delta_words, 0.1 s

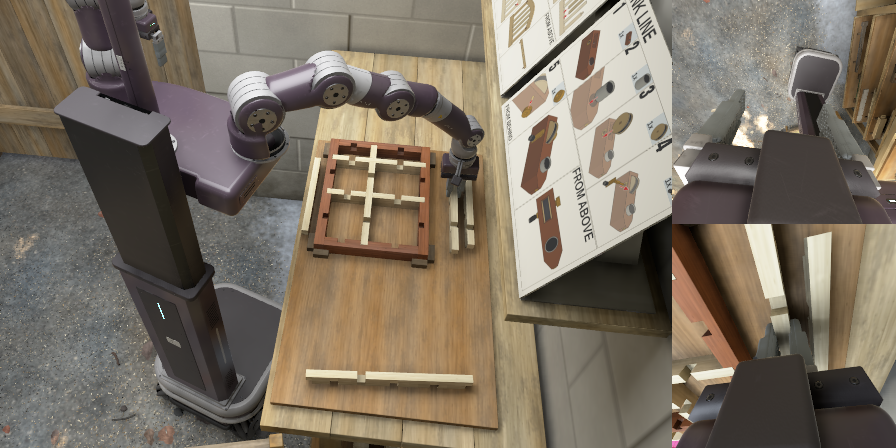R 353 1253 1123, 1 100 0, 99 -1 -11, 17. L -494 1001 1378, 0 100 1, 90 1 -44, 94. Base. Camera 1302, 2 78 62, 100 -2 0

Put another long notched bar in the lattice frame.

R up 25 tipaway 0 close 17 L left 1 tipaway 0
